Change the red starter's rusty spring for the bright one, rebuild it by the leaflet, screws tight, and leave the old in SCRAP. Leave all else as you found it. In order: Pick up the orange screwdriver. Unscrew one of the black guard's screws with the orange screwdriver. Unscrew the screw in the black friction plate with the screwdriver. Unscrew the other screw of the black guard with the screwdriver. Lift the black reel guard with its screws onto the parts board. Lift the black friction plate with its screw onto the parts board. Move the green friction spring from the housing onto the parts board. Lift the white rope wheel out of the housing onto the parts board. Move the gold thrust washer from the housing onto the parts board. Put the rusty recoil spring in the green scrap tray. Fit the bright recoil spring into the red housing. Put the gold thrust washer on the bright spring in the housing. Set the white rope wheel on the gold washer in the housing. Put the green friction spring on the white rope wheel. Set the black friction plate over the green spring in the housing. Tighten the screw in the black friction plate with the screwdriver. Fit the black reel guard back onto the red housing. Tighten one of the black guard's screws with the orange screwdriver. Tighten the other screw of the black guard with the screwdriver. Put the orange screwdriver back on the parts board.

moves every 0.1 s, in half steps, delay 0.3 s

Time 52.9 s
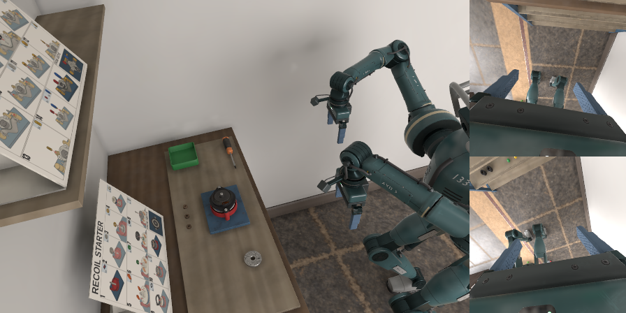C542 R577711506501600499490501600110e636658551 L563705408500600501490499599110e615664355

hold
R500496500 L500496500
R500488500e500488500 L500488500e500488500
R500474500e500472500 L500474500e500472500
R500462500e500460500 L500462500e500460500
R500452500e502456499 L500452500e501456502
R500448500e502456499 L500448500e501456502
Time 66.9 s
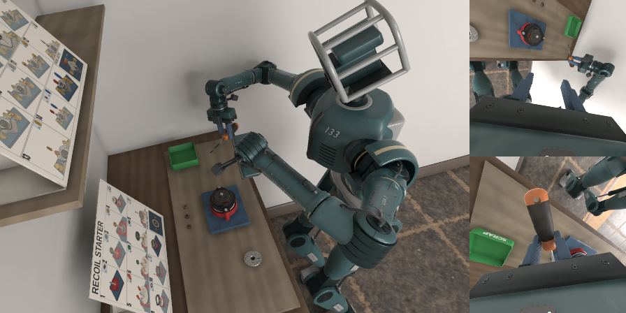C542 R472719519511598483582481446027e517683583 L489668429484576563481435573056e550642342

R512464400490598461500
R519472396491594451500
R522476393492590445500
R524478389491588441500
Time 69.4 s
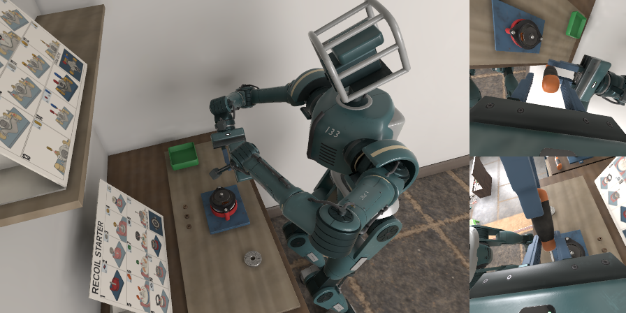C542 R483700453517571431403500475027e493694556 L484688445484575564481434573056e535645350

hold
L500498500500500500460
L500498500500502500460
L500500500500502500460
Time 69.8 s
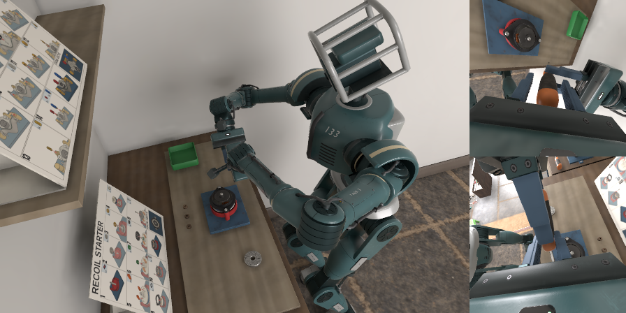C542 R483700453517570431403500475027e493694556 L481694452483576563481435573056e531645354

L500500500500500500460
hold
hold
hold
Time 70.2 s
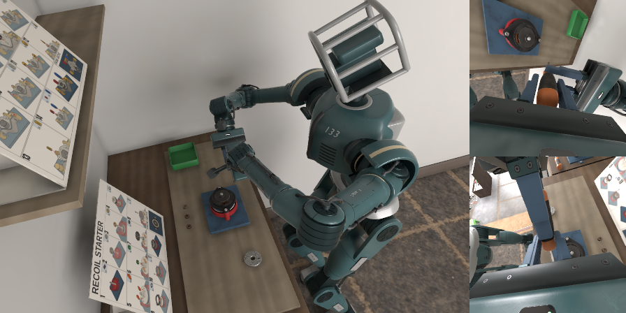C542 R483700453517570431403500475027e493694556 L481694451484576564482434573032e531646354

hold
R500500500500500500523
hold
hold
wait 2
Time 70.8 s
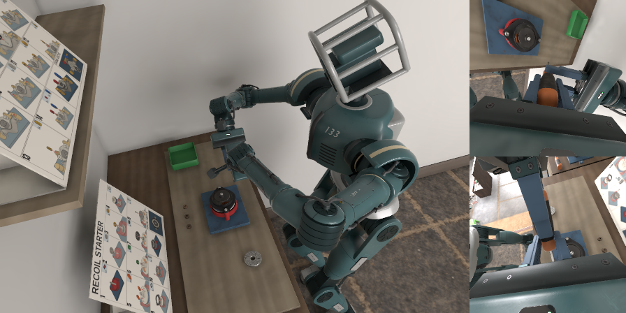C542 R483700453517570431403500475030e493694556 L481694451484576563482434573029e531646354

hold
R496486512
R491462537
R485442563502496503540
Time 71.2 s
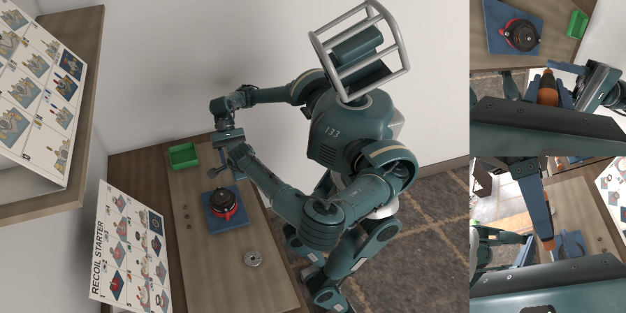C542 R483700453518570431403500475050e493694556 L481694451484576563482435573029e531646354

R482436580503488508540
R482460587503466522540
R486504589506438542533
R487540588509418557500 L496500505495514503500
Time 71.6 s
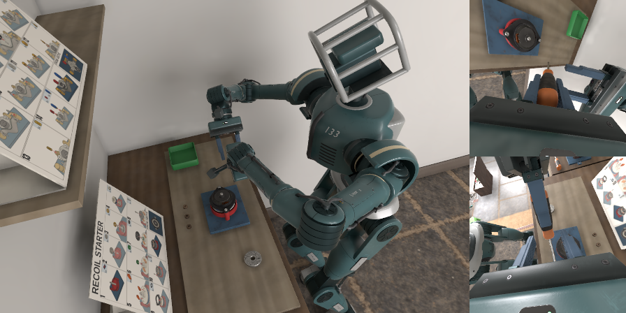C542 R481691462518571432404498473055e495690560 L481693452484576563482435573029e531646354

R487556584510410561500 L488498515485536510500
R484560581510410561500 L480498523475560517500e452504557
R482562580510408561500 L472496531468580524500e440500582
R482558580509406559500 L468496531465590526500e439496599
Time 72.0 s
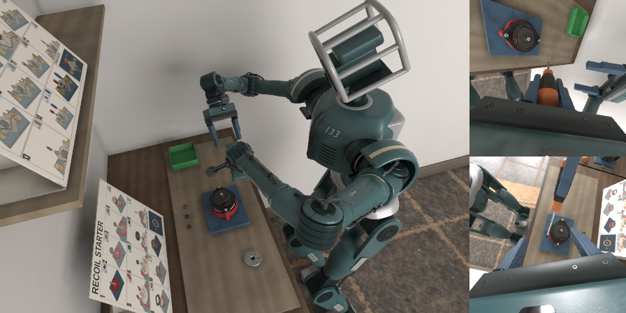C542 R477693481522580445430473433091e499687566 L481693452487577562488436576029e530646355

R481552578508404555500 L466496532465594526500e445492612
R482544573507402546500 L465494531465592526500e456490617
R479536569507396539500 L461492529463594527500e466486624
R480530567507394529500e515488514 L462494526463594527500e480484620
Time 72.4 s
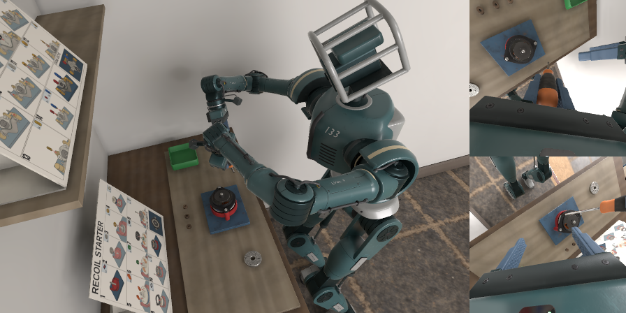C542 R474704495517590461492462408092e504688572 L476693458503588548537455581029e518646371

R478528568510392525500e509480513 L462496526465596526500e490488613
R477526566508390523500e511482512 L465498524472598523500e498496590
R476524565509392520500 L473500521483600518500e499502563
R476524565510392522500 L481506515491606511500e500508539
